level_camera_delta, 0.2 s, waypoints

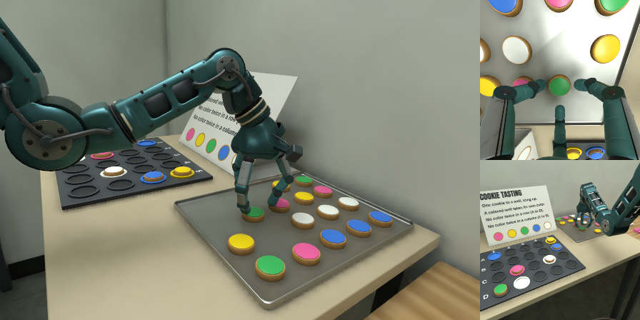R 41 251 494, 0 100 0, -100 0 -7, 53, tips 0 -35 152, 31 18 152, -30 17 152. Base. Camera 296, 2 33 94, 100 -5 0

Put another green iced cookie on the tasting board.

R500515500500499499501t500500500i500500500m500500500 B500500500
